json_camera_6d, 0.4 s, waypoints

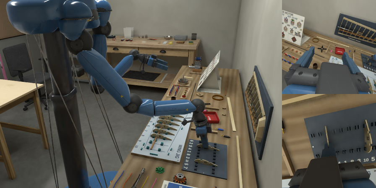R 335 264 1193, 27 91 30, -33 38 -86, 3. L 166 -189 1546, 95 32 7, -6 40 -92, 94. Base. Camera 752, -2 -92 -40
{"right": {"position": [0.335, 0.264, 1.193], "rotation": [0.907, -0.131, -0.399, -0.325, 0.382, -0.865], "gripper": 0.003}, "left": {"position": [0.166, -0.189, 1.546], "rotation": [0.319, -0.862, -0.395, -0.063, 0.396, -0.916], "gripper": 0.094}, "base": [0.000, 0.000, 0.000]}

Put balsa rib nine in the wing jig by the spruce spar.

{"right": {"position": [0.328, 0.223, 1.176], "rotation": [0.908, -0.131, -0.399, -0.325, 0.382, -0.865], "gripper": 0.000}, "left": {"position": [0.166, -0.189, 1.546], "rotation": [0.319, -0.861, -0.395, -0.063, 0.397, -0.916], "gripper": 0.094}, "base": [0.000, 0.000, 0.000]}
